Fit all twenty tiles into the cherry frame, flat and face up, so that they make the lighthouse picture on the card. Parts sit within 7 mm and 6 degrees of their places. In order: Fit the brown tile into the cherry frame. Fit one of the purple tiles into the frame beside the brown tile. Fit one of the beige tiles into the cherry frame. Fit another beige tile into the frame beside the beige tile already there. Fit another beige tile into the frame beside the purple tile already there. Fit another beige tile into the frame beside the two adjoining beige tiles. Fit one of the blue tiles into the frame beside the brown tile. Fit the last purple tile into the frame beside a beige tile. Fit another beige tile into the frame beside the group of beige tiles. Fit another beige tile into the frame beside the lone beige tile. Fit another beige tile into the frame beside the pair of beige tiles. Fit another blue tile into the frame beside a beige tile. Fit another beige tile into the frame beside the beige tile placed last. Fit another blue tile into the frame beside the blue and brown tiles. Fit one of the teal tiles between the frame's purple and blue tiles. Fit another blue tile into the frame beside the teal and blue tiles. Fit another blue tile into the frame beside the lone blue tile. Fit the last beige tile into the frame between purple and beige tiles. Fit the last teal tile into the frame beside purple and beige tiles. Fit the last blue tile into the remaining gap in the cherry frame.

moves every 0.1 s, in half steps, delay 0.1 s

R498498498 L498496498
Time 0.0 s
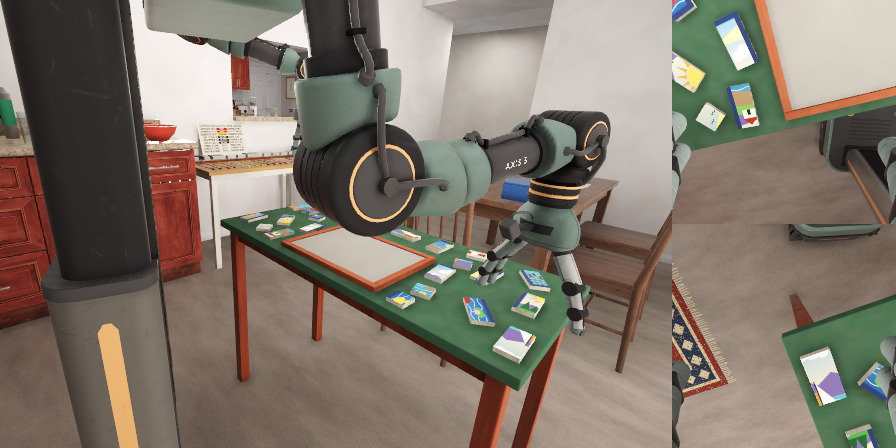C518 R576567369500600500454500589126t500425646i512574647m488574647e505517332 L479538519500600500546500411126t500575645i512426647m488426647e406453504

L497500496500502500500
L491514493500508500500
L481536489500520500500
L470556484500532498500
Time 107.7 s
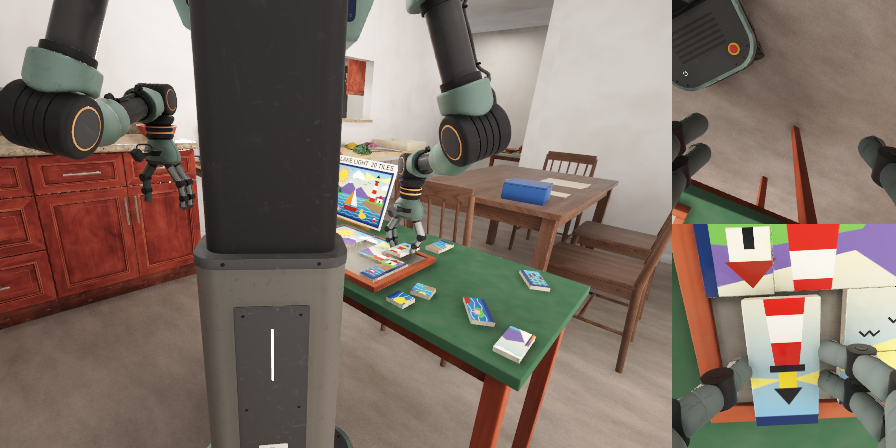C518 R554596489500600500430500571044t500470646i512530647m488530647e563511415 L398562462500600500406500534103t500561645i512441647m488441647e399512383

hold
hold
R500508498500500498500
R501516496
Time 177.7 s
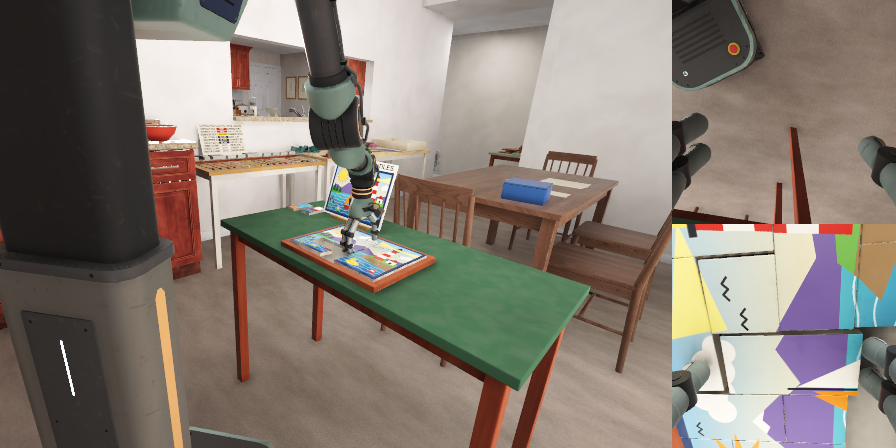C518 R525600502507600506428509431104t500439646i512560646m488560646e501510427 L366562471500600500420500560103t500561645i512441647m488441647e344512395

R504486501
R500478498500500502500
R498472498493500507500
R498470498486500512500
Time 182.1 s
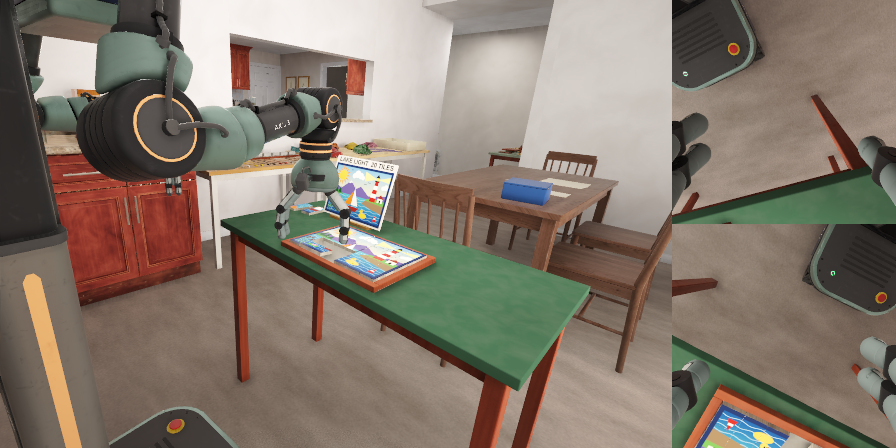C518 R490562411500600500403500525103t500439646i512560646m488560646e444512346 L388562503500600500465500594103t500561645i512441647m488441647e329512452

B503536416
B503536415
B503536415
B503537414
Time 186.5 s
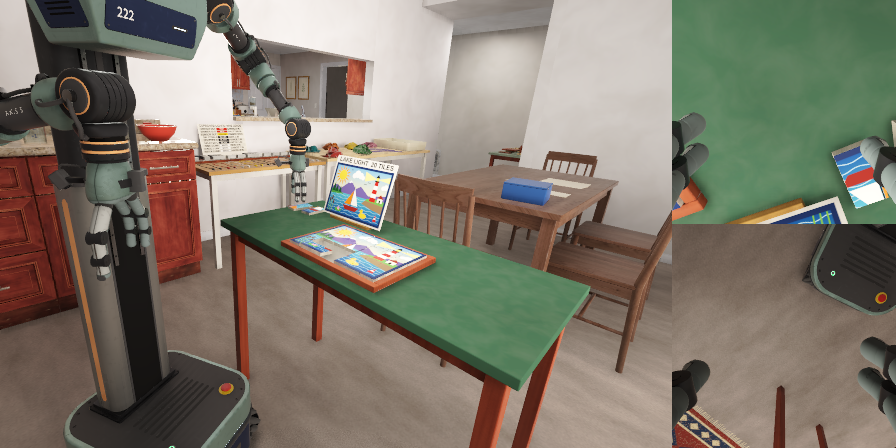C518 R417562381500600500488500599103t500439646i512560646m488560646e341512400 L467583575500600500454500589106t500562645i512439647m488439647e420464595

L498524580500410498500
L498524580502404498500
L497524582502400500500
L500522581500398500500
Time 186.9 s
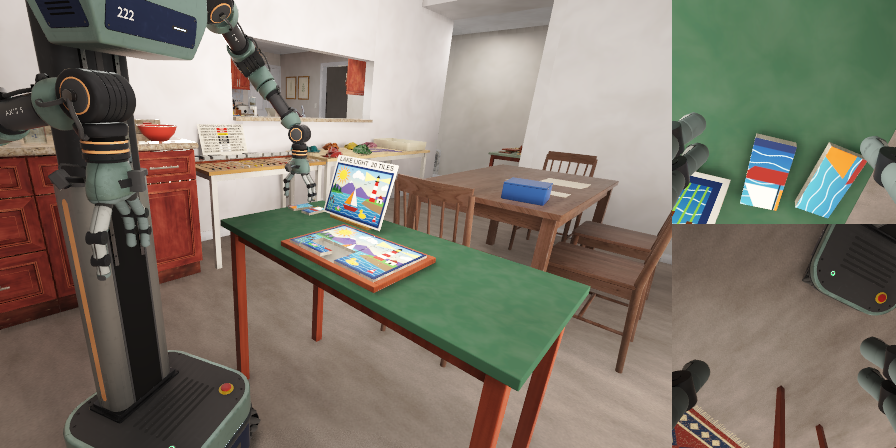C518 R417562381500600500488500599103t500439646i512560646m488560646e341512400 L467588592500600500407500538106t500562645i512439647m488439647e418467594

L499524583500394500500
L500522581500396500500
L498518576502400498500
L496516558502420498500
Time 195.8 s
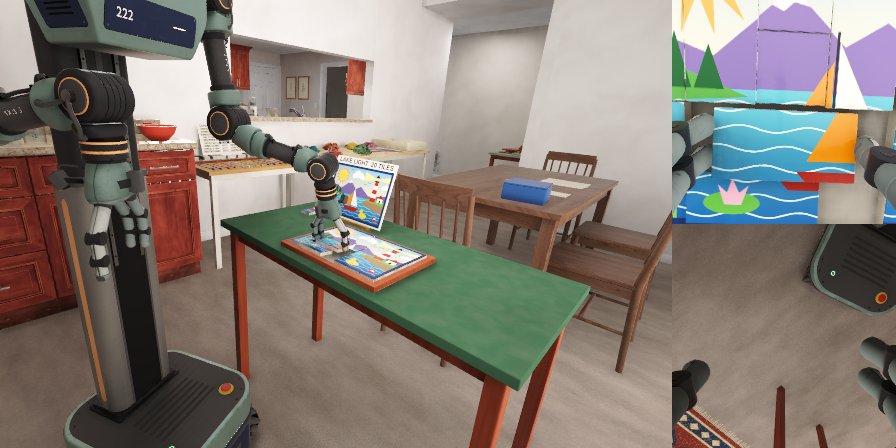C518 R418562381500600500488500599103t500439646i512560646m488560646e341512400 L502600498514598513570499428093t500556645i512446647m488446646e423517517

hold
hold
L498490502
L498480502
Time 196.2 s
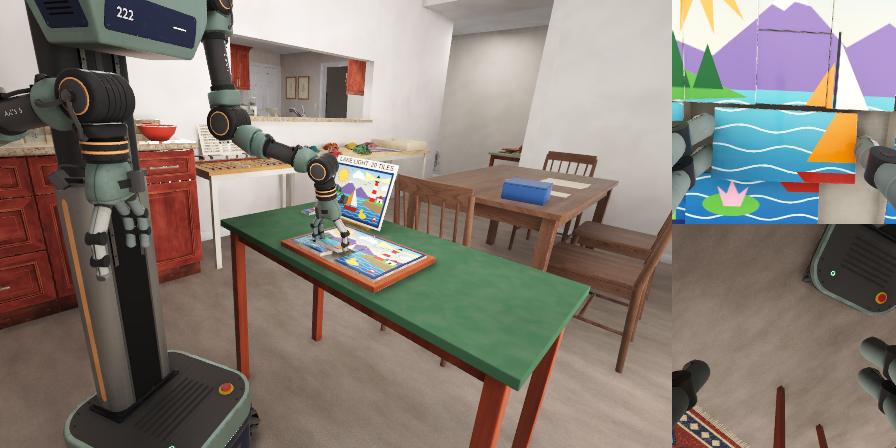C518 R417562381500600500488500599103t500439646i512560646m488560646e341512400 L501600498515598513570499428092t500556645i512446647m488446646e422517517

L498482502500500498500
L498488502
hold
hold
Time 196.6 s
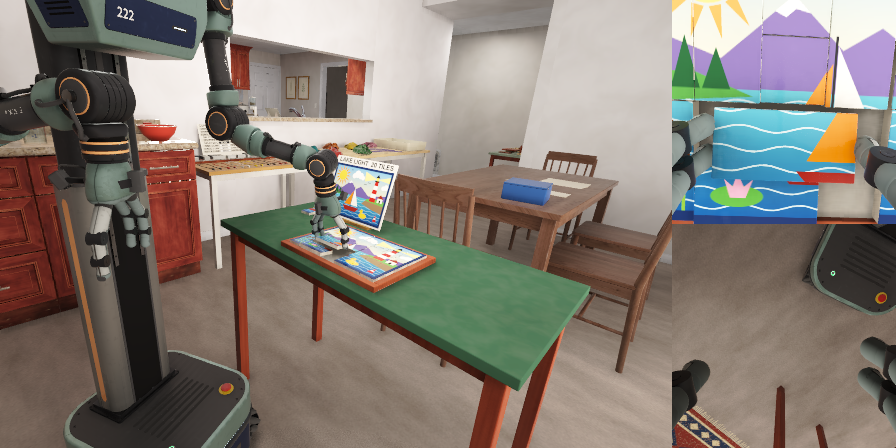C518 R417562381500600500488500599103t500439646i512560646m488560646e341512400 L501597498515598513570498428092t500556645i512446647m488446647e421518518

hold
hold
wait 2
L496498501
hold
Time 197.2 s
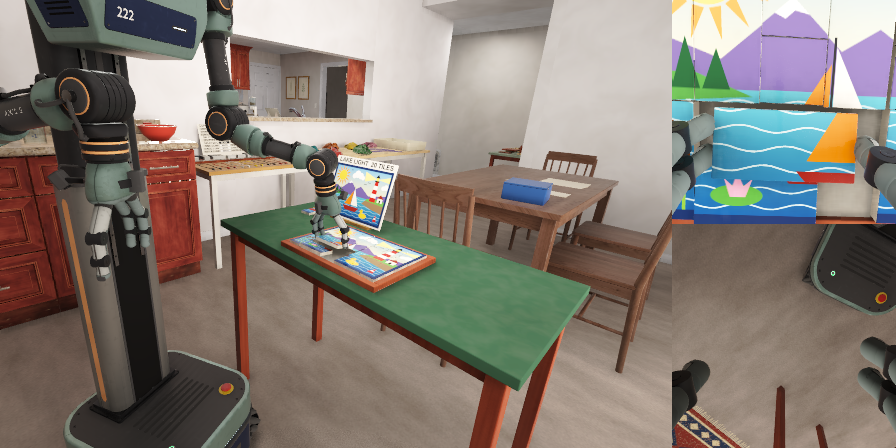C518 R417562381500600500488500599103t500439646i512560646m488560646e341512400 L501597498515598513570499428092t500556645i512446647m488446647e421518518

hold
hold
L500504500509498491500
L498508498514498482500
L497510496510500487500
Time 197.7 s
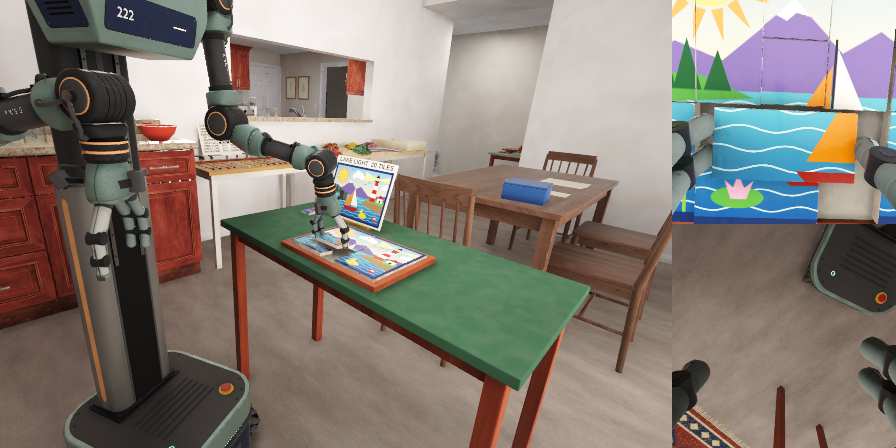C518 R418562381500600500488500599103t500439646i512560646m488560646e341512400 L501598498519597517570499429092t500556645i512446647m488446647e418518515

L496508499505500495500
L500504500
L500504502
hold
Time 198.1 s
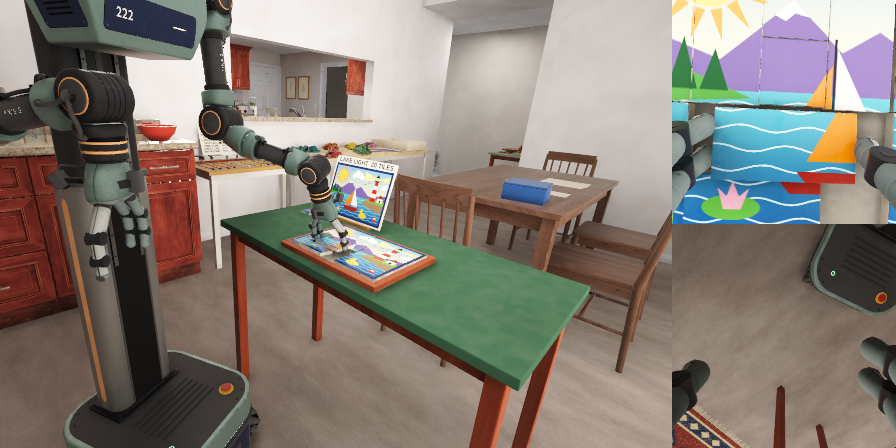C518 R417562381500600500488500599103t500439646i512560646m488560646e341512400 L501600498523595521570498429092t500556645i512446647m488446646e418518514

hold
hold
L498488502
L498480502
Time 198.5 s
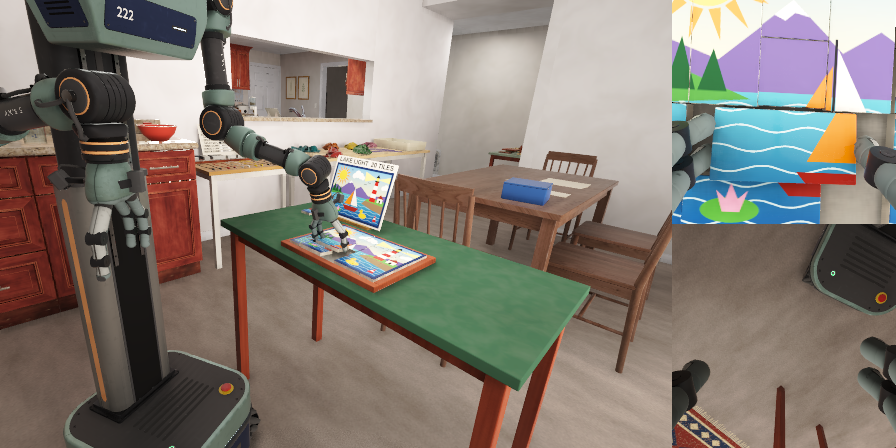C518 R417562381500600500488500599103t500439646i512560646m488560646e341512400 L501600498523595520570498429092t500556645i512446647m488446646e418518514

L498484500
L496492499
hold
hold
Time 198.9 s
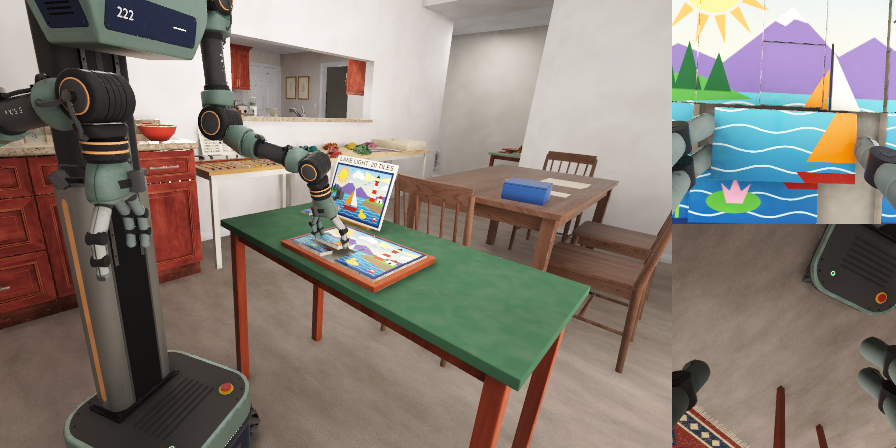C518 R417562381500600500488500599103t500439646i512560646m488560646e341512400 L501597498523595520570498429092t500556645i512446647m488446646e417518514

hold
L500502500505500493500
L500506498512502487500
L496508499
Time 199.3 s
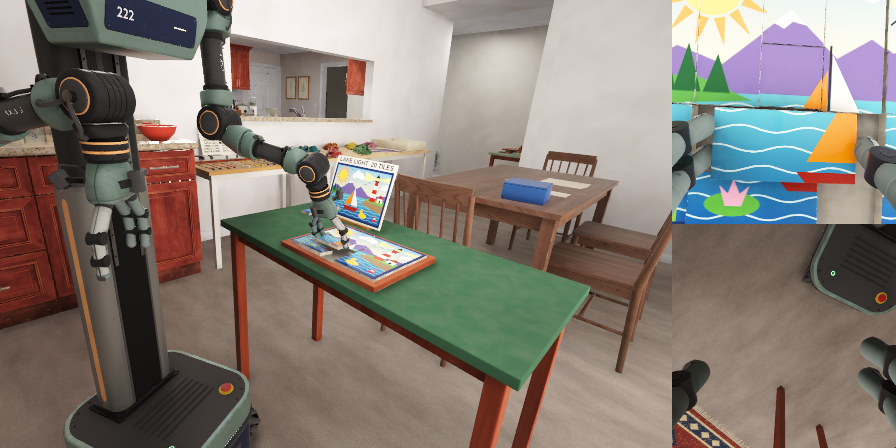C518 R418562381500600500488500599103t500439646i512560646m488560646e341512400 L501598498528593524570498428092t500556645i512446647m488446646e416518512

L498508500502500496500
L500506502
L500502502
L498500502
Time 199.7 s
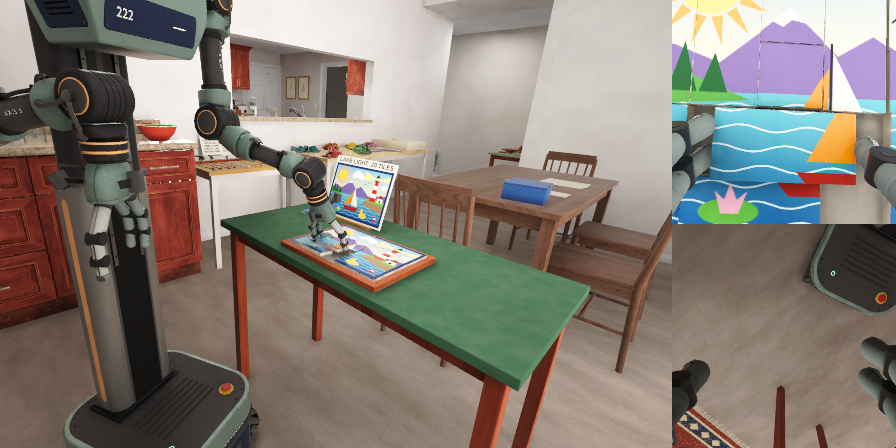C518 R417562381500600500488500599103t500439646i512560646m488560646e341512400 L501599498529592525569498428093t500556645i512446647m488446646e416518512

hold
hold
L498490502
L498482502
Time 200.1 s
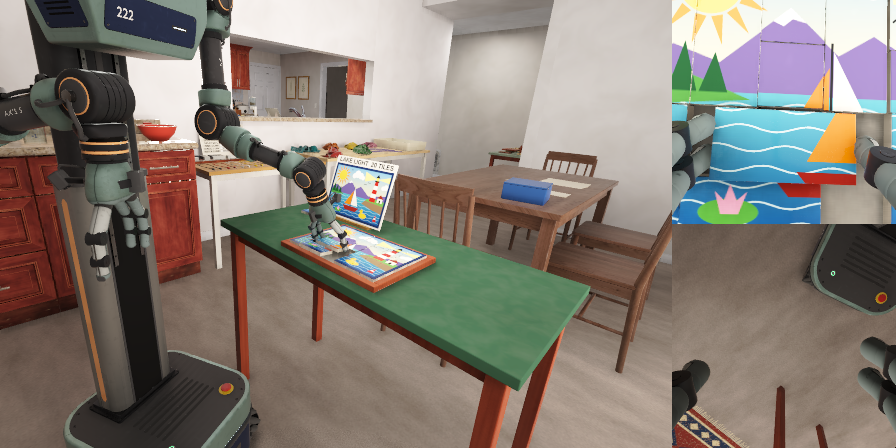C518 R417562381500600500488500599103t500439646i512560646m488560646e341512400 L501599498529592525569498428093t500556645i512446647m488446646e415518512

L498484502
L498492502502500500500
hold
hold
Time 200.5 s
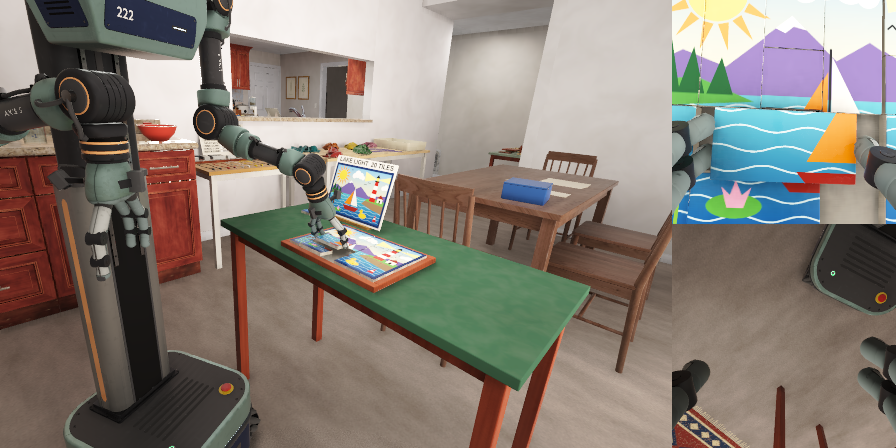C518 R417562381500600500488500599103t500439646i512560646m488560646e341512400 L501597498529592526570498428093t500556645i512446647m488446646e415518512

L498498500
hold
L496494503498500502500
L483478520491502511500
L465464540484508518500
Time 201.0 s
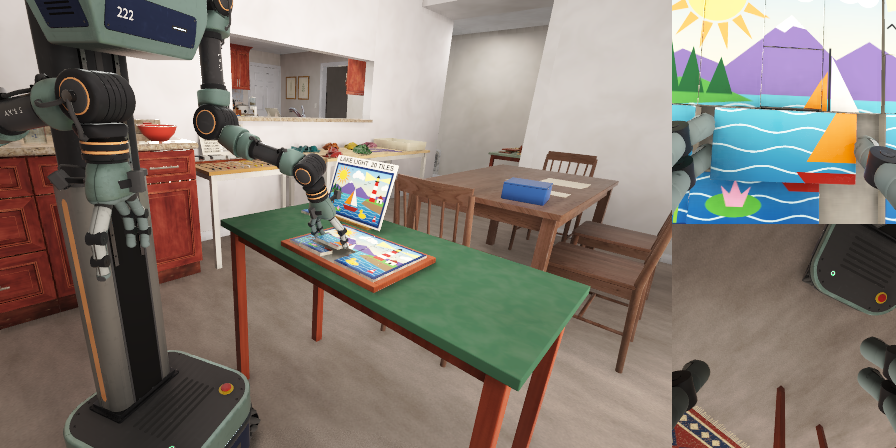C518 R417562381500600500488500599103t500439646i512560646m488560646e341512400 L500596499527593524569499428093t500556645i512446647m488446646e414518514

L439472565481516520500
L414488588483522522500
L405498599485524522500
L405500599485526522500
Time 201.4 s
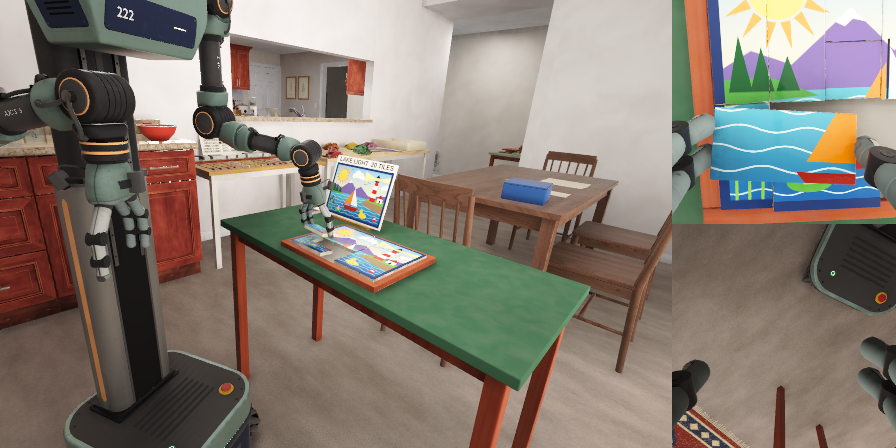C518 R417562381500600500488500599103t500439646i512560646m488560646e341512400 L486592513515598510560499420092t500556645i512446647m488446646e404515539

L402506600487528523500
L407514595489526521500
L430516572494518513500
L456516545498510504500
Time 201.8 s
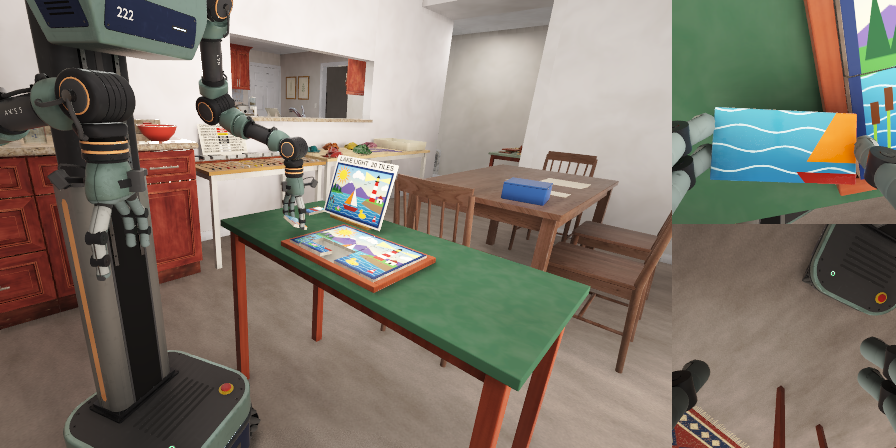C518 R417562381500600500488500599103t500439646i512560646m488560646e341512400 L466594534501600500544500410092t500556645i512446647m488446646e398504564

L479524519500504500500
L493530505
L500526498
L500520498
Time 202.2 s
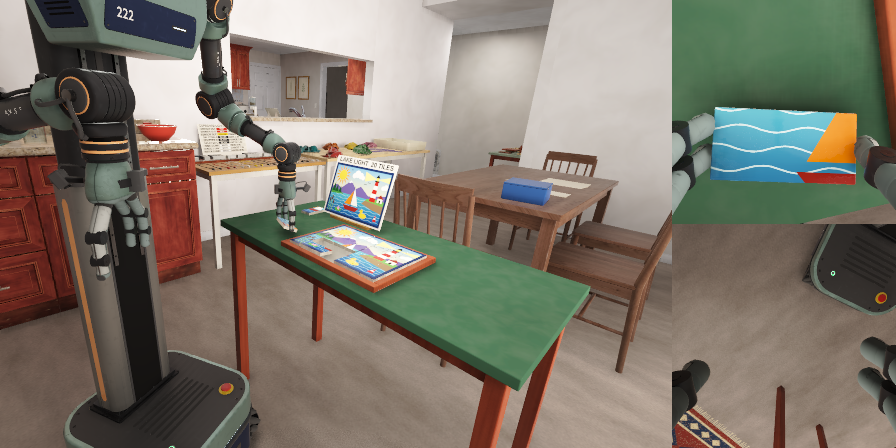C518 R417562381500600500488500599103t500439646i512560646m488560646e341512400 L462600537500600500541500409092t500556645i512446647m488446646e397504563

L500514500
L498508500
L498508500
L498508500
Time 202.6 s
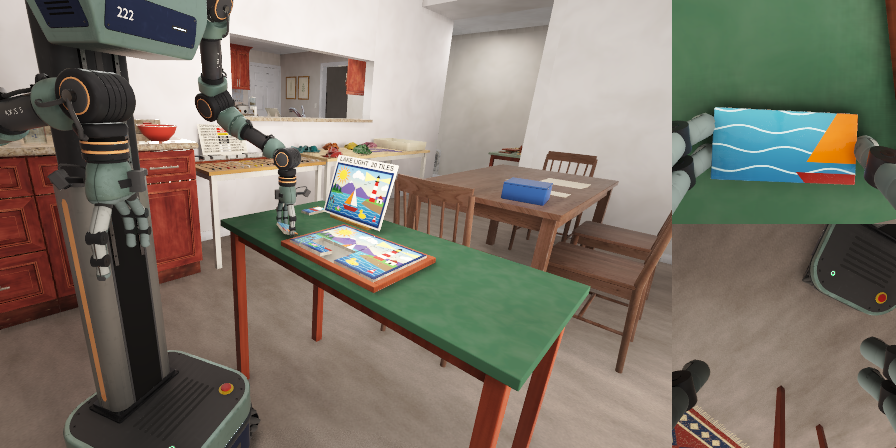C518 R417562381500600500488500599103t500439646i512560646m488560646e341512400 L462603537500600500541500409093t500556645i512446646m488446647e398505561

L500504500
hold
hold
Lt500495500i500504500m500503500
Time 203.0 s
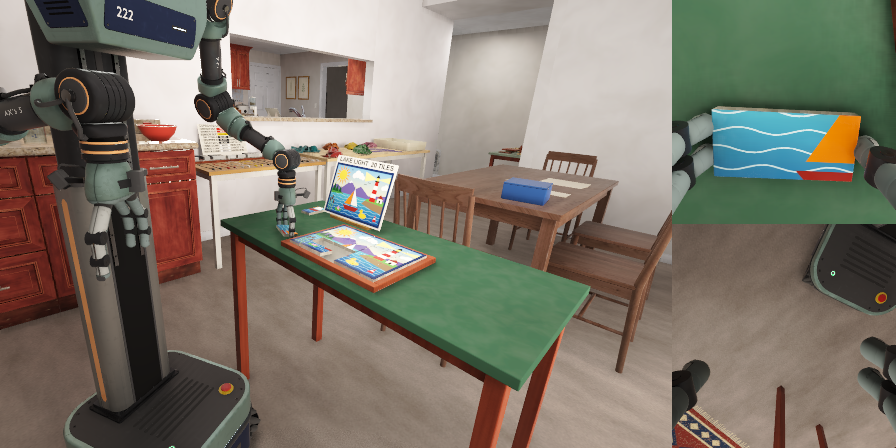C518 R417562381500600500488500599103t500439646i512560646m488560646e341512400 L462604537500600500541500409093t500556645i512446646m488446647e398505561

Lt500499500i500500501m500500501
Lt500501500i500498500m500498500
Lt500503500i500497500m500497500
Lt500504500i500497500m500496500
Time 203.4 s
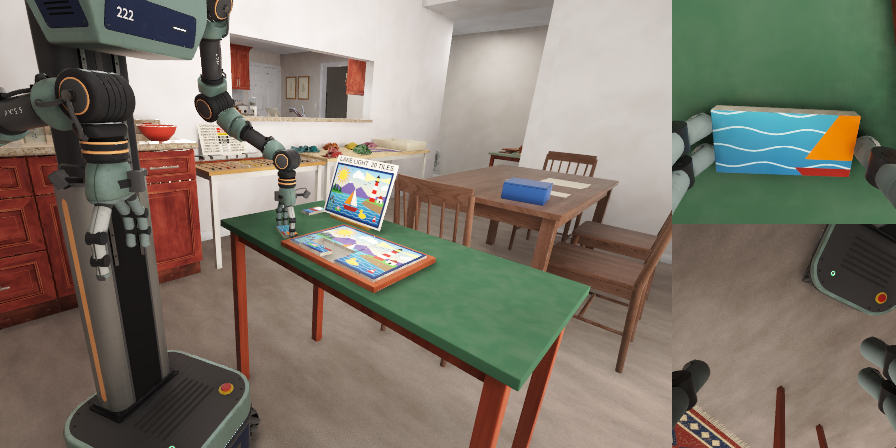C518 R417562381500600500488500599103t500439646i512560646m488560646e341512400 L462604537500600500541500409096t500558645i512444647m488444647e398505560

Lt500505500i500496500m500496500
Lt500503500
Lt500501500
hold
hold
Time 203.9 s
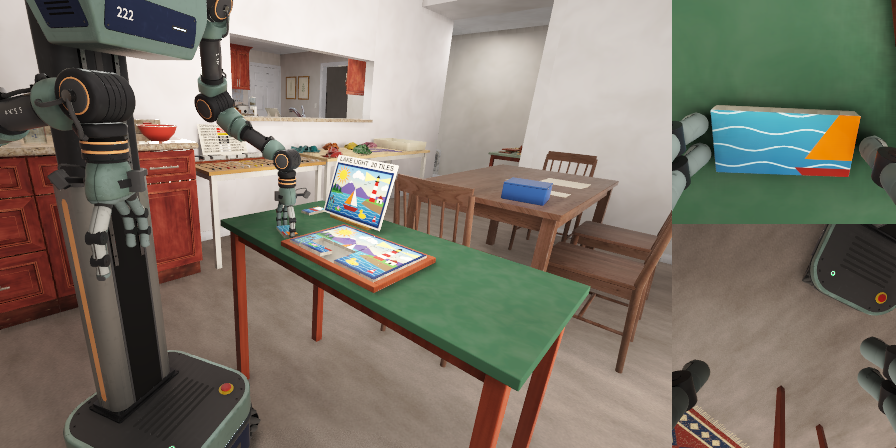C518 R417562381500600500488500599103t500439646i512560646m488560646e341512400 L462604537500600500541500409104t500561645i512440647m488440647e398505560

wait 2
L500492500
L500478500
L498460500
L498444500
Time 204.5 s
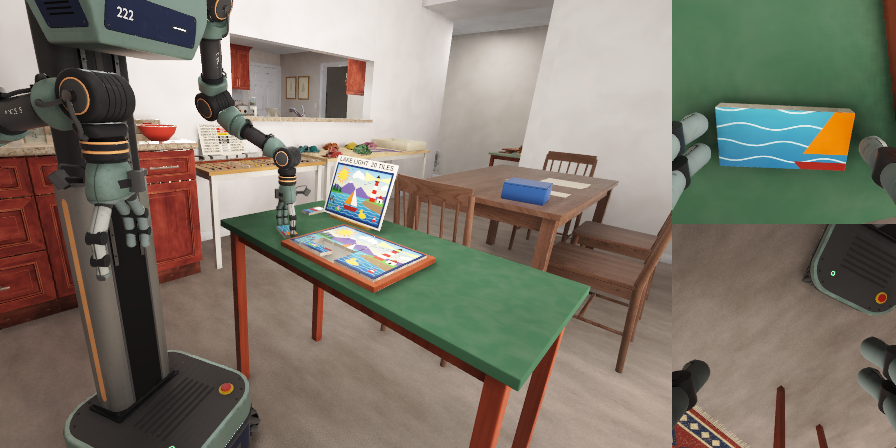C518 R417562381500600500488500599103t500439646i512560646m488560646e341512400 L462601537500600500541500409104t500561645i512440647m488440647e398505562

L498450500
L498476500
hold
L500498500
